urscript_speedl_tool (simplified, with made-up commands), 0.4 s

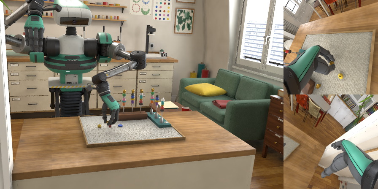R -437 139 1275, 0 100 0, 30 0 -95, 96, tips 15 -12 123, 21 106 124, 4 106 125, -13 107 122, -28 104 102. L -144 507 1384, -15 99 8, -87 -17 47, 9, tips 15 -33 124, 24 -55 125, 6 -59 125, -10 -40 63, -21 -39 57. Base. Camera 563, 1 25 97, 100 -5 0

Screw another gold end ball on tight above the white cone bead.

right: speedl(in_tool([0.000, 0.000, 0.000, 0.00, 0.00, 0.00]), a=5)
right: rq_move(0)
right: set_thumb([0.000, 0.000, 0.000])
right: set_index([0.000, 0.000, 0.000])
right: set_middle([0.000, 0.000, 0.000])
right: set_ring([0.000, 0.000, 0.000])
right: set_little([0.000, 0.000, 0.000])
left: speedl(in_tool([-0.108, -0.059, -0.205, 0.00, 0.00, 0.00]), a=5)
left: rq_move(255)
left: set_thumb([-0.001, -0.006, -0.001])
left: set_index([0.000, 0.000, 0.000])
left: set_middle([0.001, 0.003, 0.000])
left: set_ring([0.000, 0.000, -0.006])
left: set_little([-0.001, -0.003, -0.006])
set_base([0.000, 0.000, 0.000])
